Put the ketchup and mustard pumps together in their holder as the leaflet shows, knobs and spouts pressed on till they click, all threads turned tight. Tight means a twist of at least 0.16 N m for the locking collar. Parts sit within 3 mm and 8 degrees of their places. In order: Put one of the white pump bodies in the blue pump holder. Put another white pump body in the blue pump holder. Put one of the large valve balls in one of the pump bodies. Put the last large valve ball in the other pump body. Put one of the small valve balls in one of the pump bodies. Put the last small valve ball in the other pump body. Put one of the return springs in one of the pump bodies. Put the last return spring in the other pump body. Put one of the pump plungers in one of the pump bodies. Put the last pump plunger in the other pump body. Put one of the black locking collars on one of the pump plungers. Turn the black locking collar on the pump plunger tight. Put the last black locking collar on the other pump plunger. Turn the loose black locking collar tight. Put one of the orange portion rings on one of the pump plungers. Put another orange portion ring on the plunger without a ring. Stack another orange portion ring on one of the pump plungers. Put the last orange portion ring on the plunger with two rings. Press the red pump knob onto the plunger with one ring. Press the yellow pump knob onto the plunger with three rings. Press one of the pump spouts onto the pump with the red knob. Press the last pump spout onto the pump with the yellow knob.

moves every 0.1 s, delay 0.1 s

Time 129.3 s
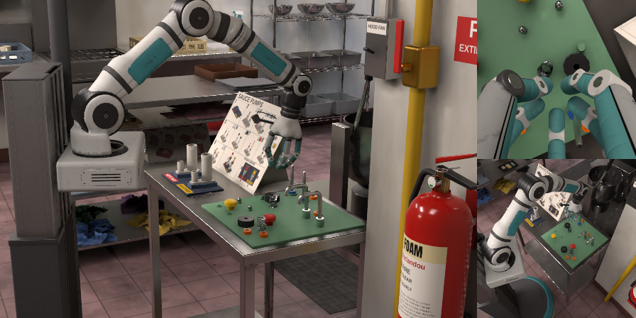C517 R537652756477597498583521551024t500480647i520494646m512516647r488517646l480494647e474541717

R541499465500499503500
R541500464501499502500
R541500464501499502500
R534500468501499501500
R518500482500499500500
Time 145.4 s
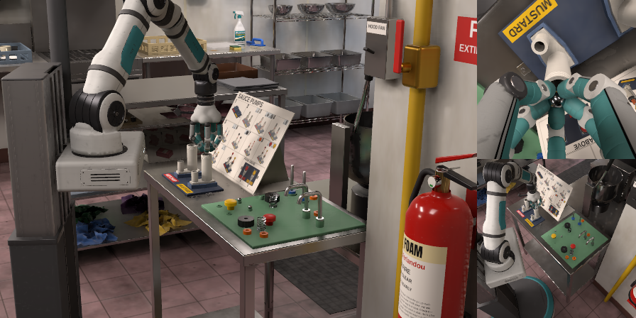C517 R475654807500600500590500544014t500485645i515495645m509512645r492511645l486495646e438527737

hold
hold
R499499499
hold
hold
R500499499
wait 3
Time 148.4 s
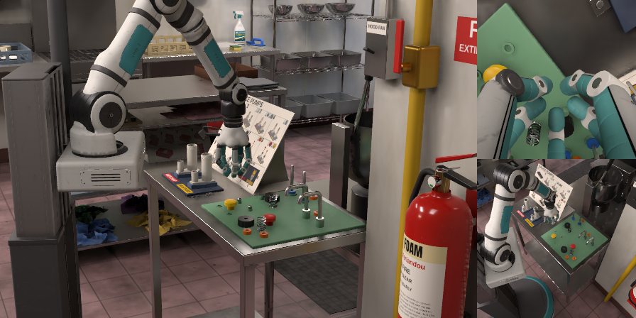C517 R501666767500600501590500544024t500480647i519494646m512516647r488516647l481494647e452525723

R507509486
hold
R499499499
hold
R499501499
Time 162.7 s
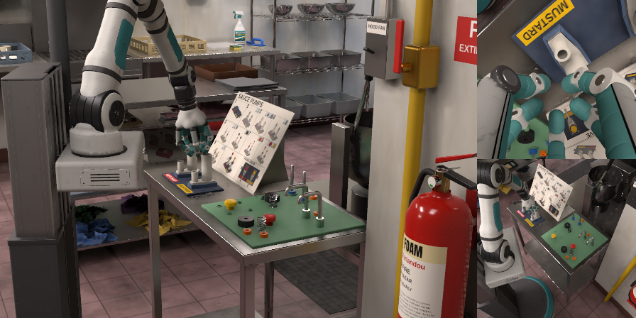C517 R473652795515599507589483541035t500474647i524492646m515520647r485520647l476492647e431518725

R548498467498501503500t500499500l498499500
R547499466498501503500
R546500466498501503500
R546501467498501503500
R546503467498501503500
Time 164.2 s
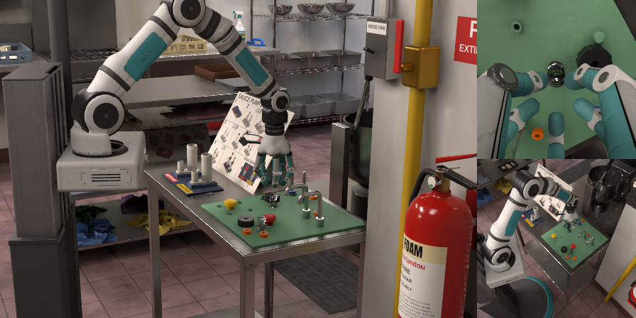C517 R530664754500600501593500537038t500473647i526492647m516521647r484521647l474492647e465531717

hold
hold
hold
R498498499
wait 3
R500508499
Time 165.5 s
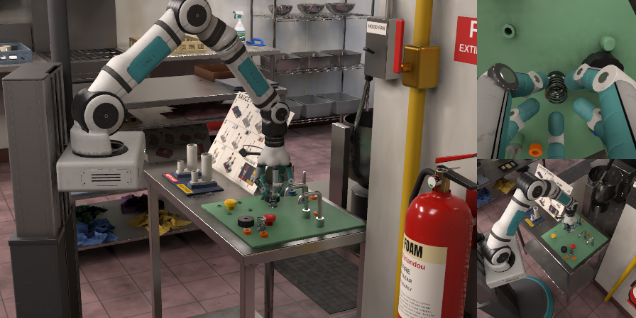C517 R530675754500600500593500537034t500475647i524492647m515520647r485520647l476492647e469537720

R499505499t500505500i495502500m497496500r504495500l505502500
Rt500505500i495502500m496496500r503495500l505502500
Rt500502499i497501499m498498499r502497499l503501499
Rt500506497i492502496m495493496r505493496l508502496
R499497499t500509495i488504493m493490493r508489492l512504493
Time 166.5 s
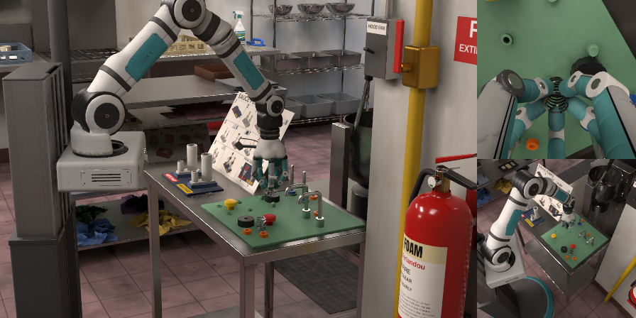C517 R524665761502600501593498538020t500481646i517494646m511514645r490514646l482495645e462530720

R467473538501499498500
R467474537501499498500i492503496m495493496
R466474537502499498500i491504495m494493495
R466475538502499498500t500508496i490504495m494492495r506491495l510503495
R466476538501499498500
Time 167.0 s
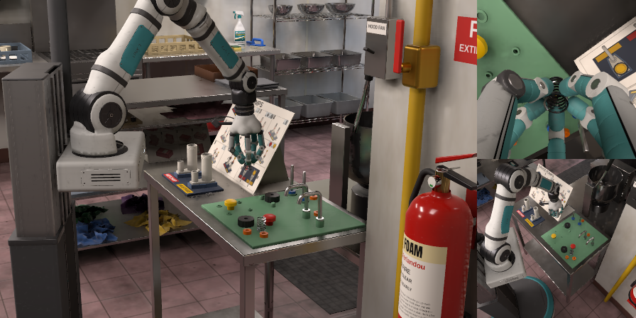C517 R506651782507600503592493539020t500481646i517495646m511515646r489514646l482494646e447523724

R465479539501499498500t500509495i489504494m493491495r507490494l511503494
R464482540502499498500t500507496i492503495m495493496r506492495l509502495
R464487541502499497500l509502496
R464490541i491503495m494492495l510502495
R463495541501499498500t500507497m495493496l509502496
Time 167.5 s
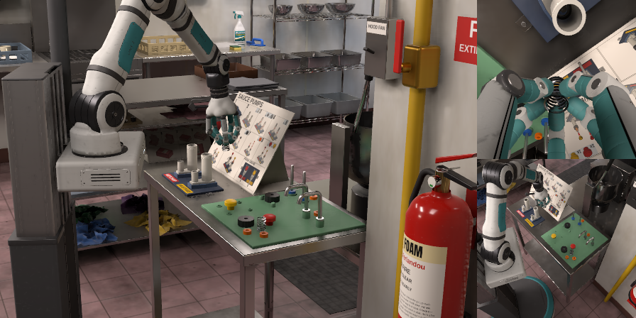C517 R488643804511599504591488540020t500481646i517495646m511515646r489515646l482494646e437522730

R463498542502499498500
R462499542502499498500
R462498542502499498500m494493495l510502495
R463499542502498497500
R465501539
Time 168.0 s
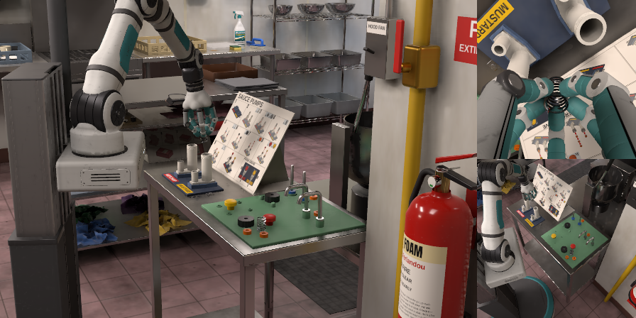C517 R468643827516598507589483542020t500481646i517495646m510515646r489514646l482494646e430527741

R474508529501499499500
R484514517501500499500
R493511506
Ri492503496m495493496l509502495
hold
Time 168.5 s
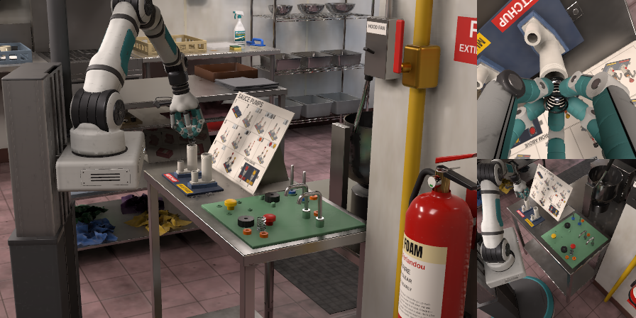C517 R460648836518598508589481542020t500481646i517495646m510515646r489514646l482494646e427532747

hold
hold
hold
R501499499
hold
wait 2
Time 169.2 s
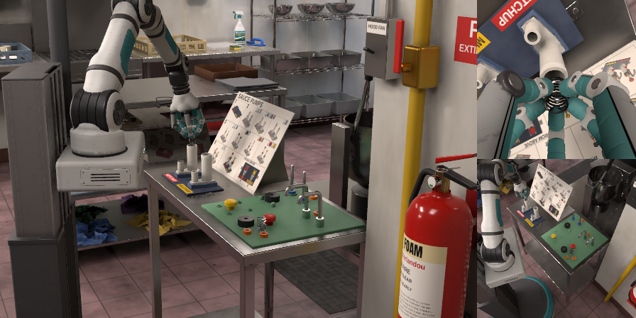C517 R461648836517598508589481542020t500481646i517495646m511515646r489514646l482494646e427532747

R500502500
R500504500
R500504499
R499503498
R498502498
R497501498
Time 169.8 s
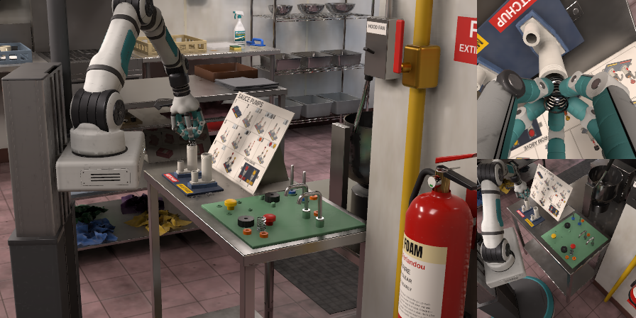C517 R461650836517598508589481542020t500481646i517495646m511515646r489514646l482494646e427533748

R497500498
R498500498
R501501499498499503500
R503502500496499507500
R504503501496500509500
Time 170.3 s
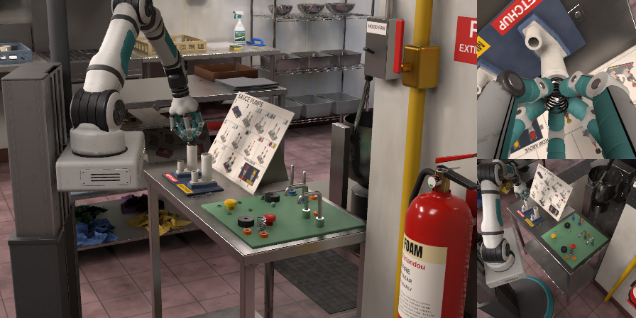C517 R460651836514599506589484543020t500481646i517495646m511515646r489514646l482494646e429534749

R504504501496500510500
R503506501496500508500
R502507500498500505500
R501504500499500503500
Rt500508496i492502496l509502496
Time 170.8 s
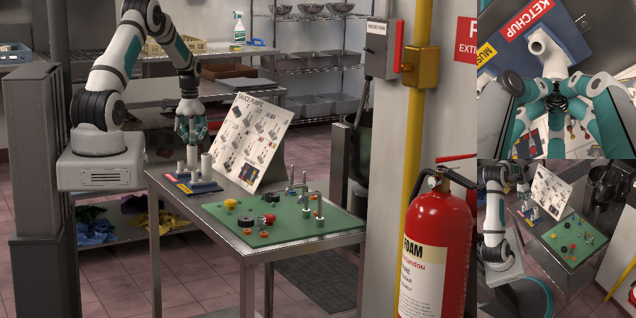C517 R461654837501600500590499544020t500481646i517495646m511515646r489514646l482494646e433540753

hold
hold
R499500499t500504498i496501498m498497498r503496498l505501498
R499501499t500500501i500501500m499500500r500499500l500500499
Rt500499500i501500500m500501500r500501500l499500500
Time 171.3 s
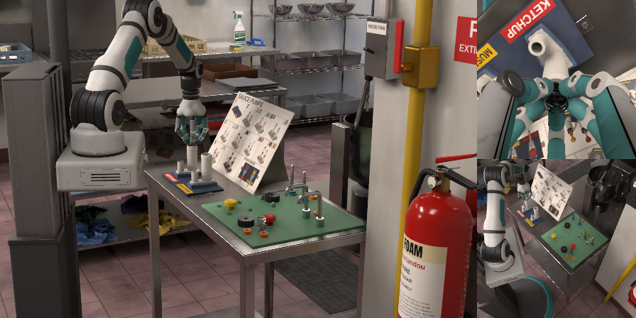C517 R462654837500600500590500544021t500481646i517494646m511515646r489515646l482494646e433540753

Rm500501500r499501500
Rt500499499i501500499m501501499
Rm501501500r499501500l499499500
Rt500496500i503499500m502502500r498502500l497499500
Rt500497500
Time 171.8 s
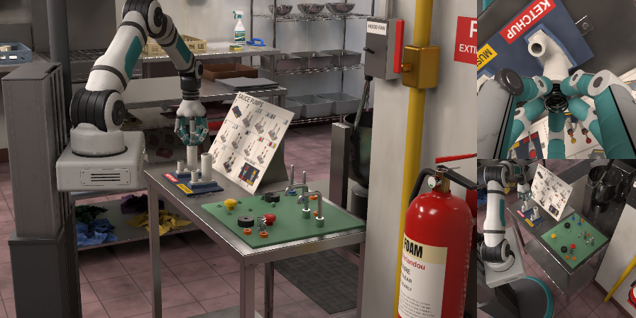C517 R462655837500600500590500544025t500479646i519494645m512517646r488516647l480494646e433540753

Rt500499500i501499501m501500500r499501500l499500500
R501492494500501500500t500497500i504499501m502503500r498503500l497499500
R504483489500502500500t500497500i504498500m503504500r498504499l496499500
R510482475500504500500i504499500r498504499
R517490458500506500500t500498500r499503500
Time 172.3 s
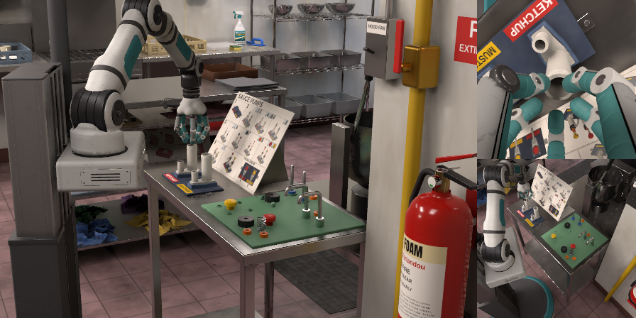C517 R463650834500600500591500542034t500474646i524492646m515520646r485520646l476493646e434535749

R522497448500507500500m501501501r499501501
R523499446500507500500
R522499447500507500500
R522499447500507500500
R522499447499507500500
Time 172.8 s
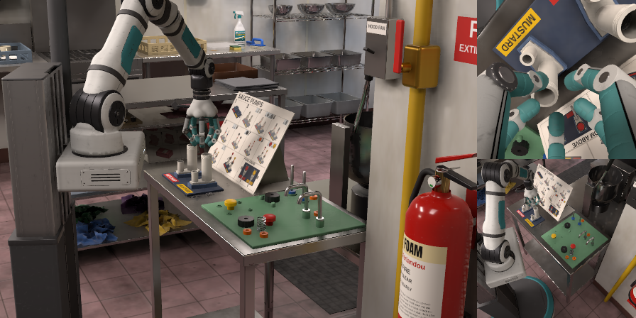C517 R475649807500600500595500530038t500473646i525492646m516522647r484522647l475492646e437524733

R522499447499507499500
R523499447500507499500
R522500446500507500500
R522502446499507500500
R522503447499507500500
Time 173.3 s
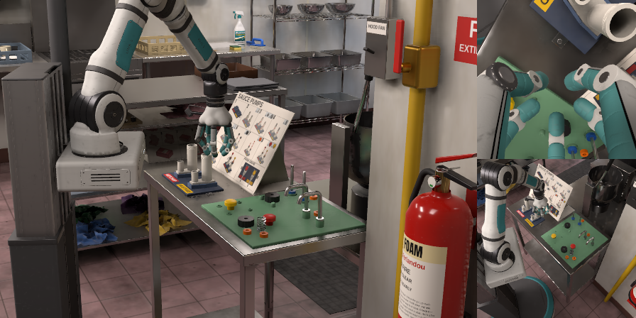C517 R487650779500600501599500517038t500473646i525492646m516522647r484522647l475492646e439518719

R522505448499507500500
R522507448500507500500
R522510447500507499500
R522511447499507499500
R522510448499507500500
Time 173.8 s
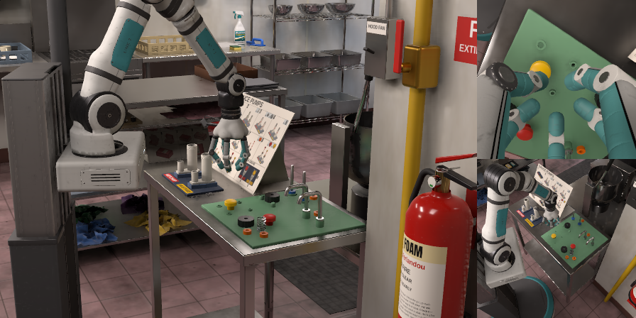C517 R499654751500600501600500504038t500473646i525492646m516522647r484522647l475492646e444516709

R522510448499507500500
R522511448499507499500
R521512448500507499500
R521511448500507500500
R522510448499507500500
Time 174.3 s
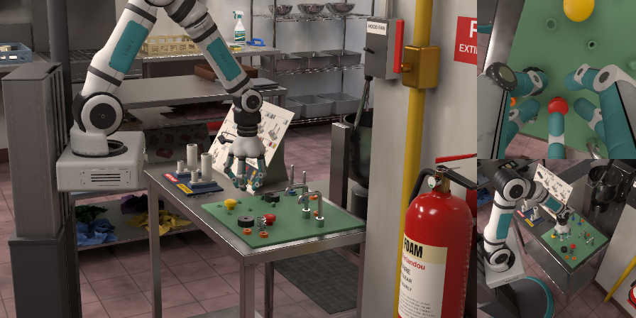C517 R511660724500600501600500491038t500473646i525492646m516522647r484522647l475492646e452518701

R519509455499506499500
R515507464499505499500
R508504478
R503501491
hold
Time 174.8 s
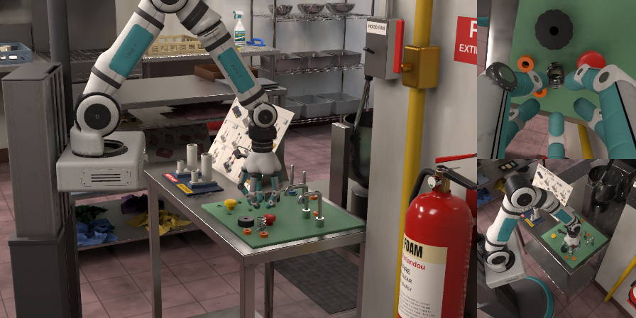C517 R519664705500600500599500483038t500473646i525492646m516522647r484522647l475492646e458520695

hold
hold
hold
R499508500
R498518501501501500500
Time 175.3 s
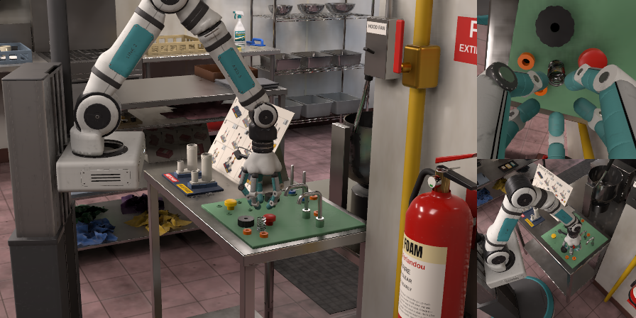C517 R519664706500600500599500483038t500473646i525492646m516522647r484522647l475492646e459521695

R498523501
R499523500t500501501i499500501m498498500r501498500l501500501
R499518499t500505501i496501501m496496500r503496500l504501501
R499512499t500505500i496501500m496495500r503495500
Rt500506500i494502500m497495500r504495500l506502500
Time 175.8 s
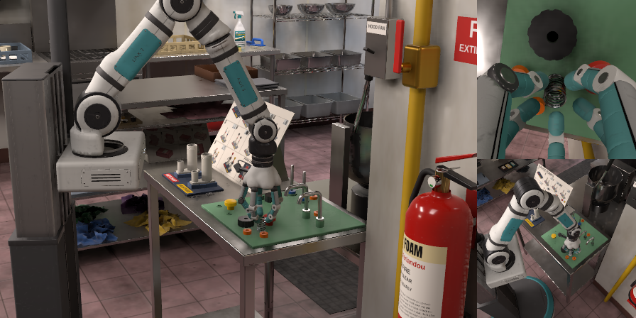C517 R519676706500600500598500482033t500476647i524492647m514520647r486520647l476492647e466527697

Rt500506499i494502499m497495499r504495499l506502499
R499499499t500503499i496501498m498497498r502497498l504501498
Rt500506497i492502496m494493496r505493496l509503496
Rt500509496i488504494m492490494r508489494l512504494
Rt500509496i488504494m492489494r508489494l513504494
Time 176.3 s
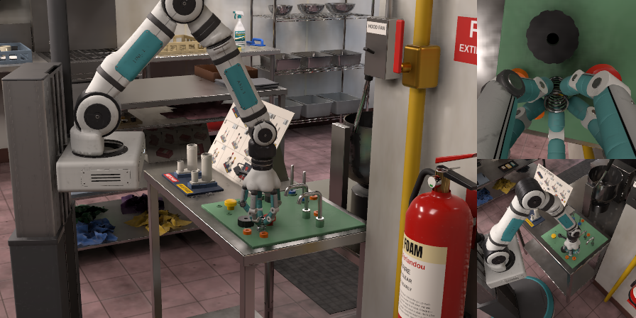C517 R519676706500600501598500482021t500481646i518494646m511515646r489515646l482494646e467527697

R498493500r508489493l513504493
R497482503500499499500t500509495i488504494m493489493
R493475514500496498500
R485475530499494498500i488504493m492489493r507489493l513505493
R479480543499492498500i487504493
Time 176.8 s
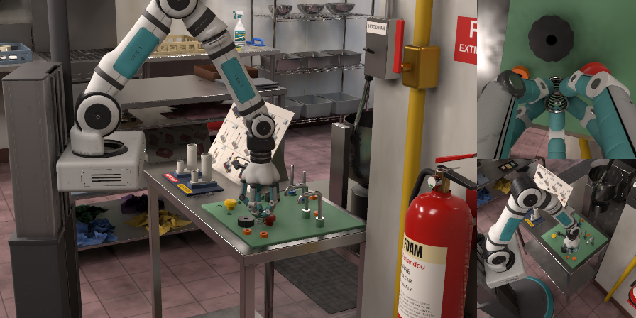C517 R517669711502600500599498486020t500482646i517494646m511514646r490515646l483494646e459521699

R478483549500491498500t500510495r507488493
R477486549500491498500
R477486549501491498500
R477486549501491498500
R477486549501491497500
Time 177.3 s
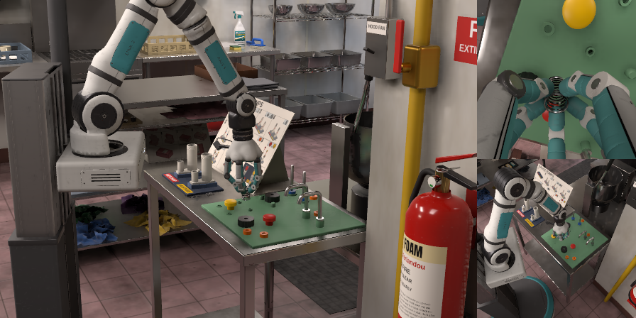C517 R506661737506600500600494502020t500482646i517494646m510514646r490514646l483494646e447517708

R477486549501491497500
R477487548501492498500
R478487548501492498500
R478486549501491498500
R477486549501491498500
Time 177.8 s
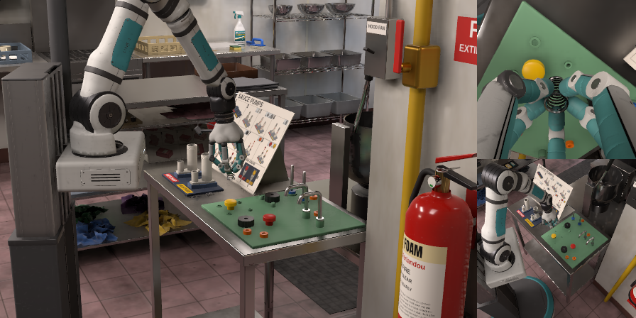C517 R494654763511599501598489518020t500482646i517494646m510514646r490514646l482494646e438516715

R477486549502491498500
R477486548502491498500
R478486548502491497500
R478487548501491497500
R477488549501491498500
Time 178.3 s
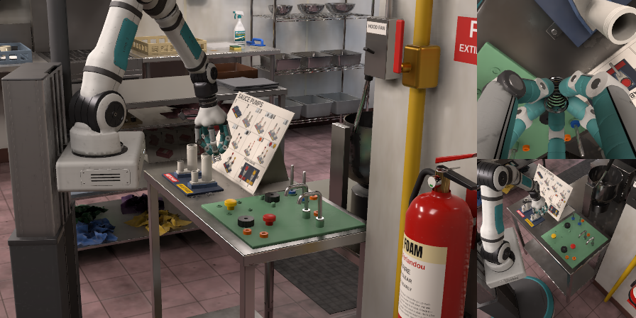C517 R482647790516599505593483533020t500482646i517494646m510514646r490514646l482494646e432517723

R480494542501492499500
R486504529502495499500
R493508515502497499500
hold
R499500500
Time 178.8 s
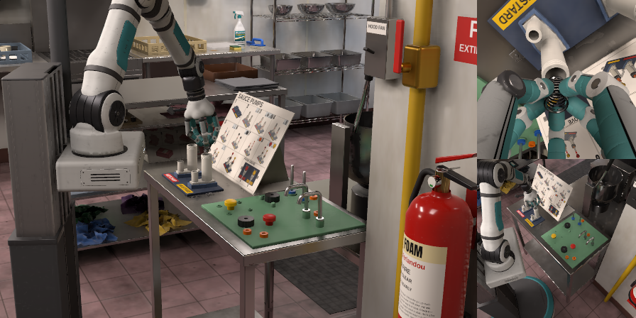C517 R475647807518598508588481542020t500482646i517494646m510514646r490514646l482494646e431520730

hold
hold
hold
R500502499499500500500i488505493m493488492r507487492l513506492
R500505499
R499505499
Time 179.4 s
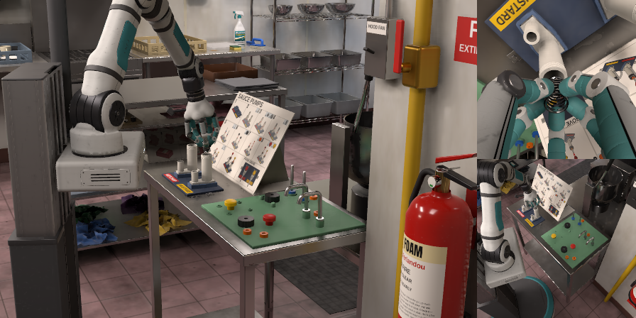C517 R475648807517598508588481543020t500482646i517494646m510514646r490514646l482494646e432521731

R499502499
R498501498
R497500498
R497500498
R498500498
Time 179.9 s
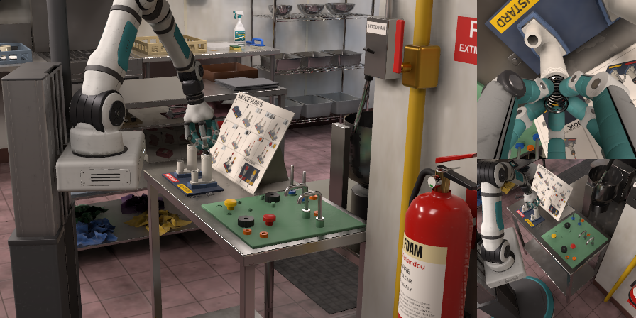C517 R474650807518598508588481543019t500482646i517495646m511514646r490514646l482495646e431521731

R501501499498500503500
R503502500496500507500
R504503502496500510500
R504504502496500510500
R504506500496500508500
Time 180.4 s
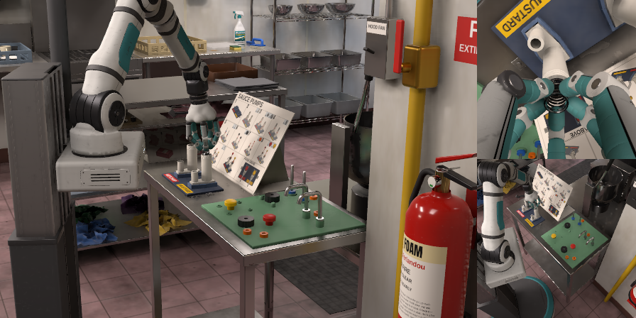C517 R475651807507600503590492543019t500482646i517495646m511514646r490514646l482495646e436525735

R502507500498500505500
R500505499499500503500
hold
hold
hold
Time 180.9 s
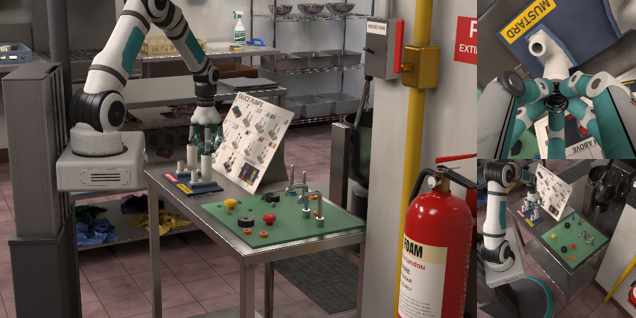C517 R476654807500600499590500543019t500482646i517495646m511514646r490514646l482495646e438527737

hold
R500500499t500508496i491503495m494492495r505490494l510503495
R500501499t500503499i497501499m498497499r502497499l503501499
Rt500499500i501500500m501500500r500501500l499500500
Rm501500500
Rt500499499m500500499r499500499l499500499
Ri501500499m500501499r499500499
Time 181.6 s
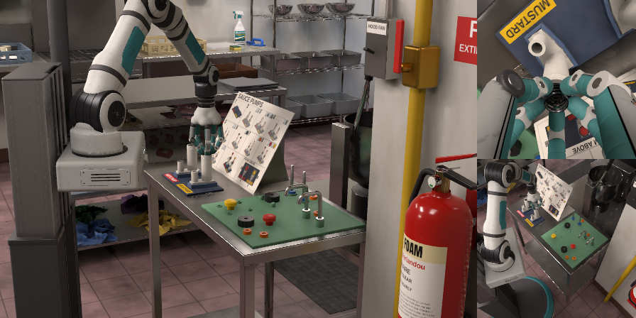C517 R476655807500600499590500543023t500480646i519494646m512515646r489516647l481494646e438528738

R499499499t500497500i503499500m501502500r498502500l497499500
Rt500496500i504499500m502503500r498503500l497499500
Rt500497500i503499500
R498499499m502502500r498502500
Ri501500500
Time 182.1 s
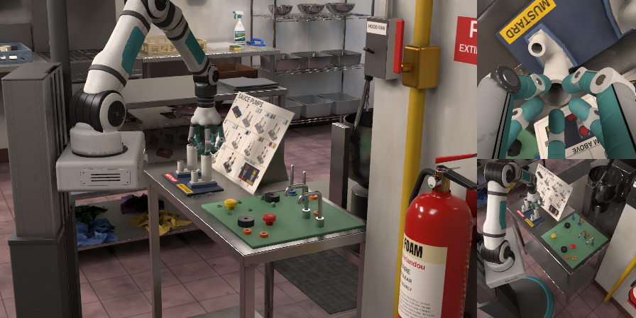C517 R476655808500600499590500543030t500476646i522493646m513518646r487518646l478493646e438528738

Rt500499501i501500501m501501501l499500501
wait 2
Rm500501500
R500498498t500502500i498500500m498498500r501500501l502500500
R505490497t500506500i495501500m497496500r503497501l505501500
R512483494r503497500
R527485489t500502499i497501499m498497499r502497499l503501499
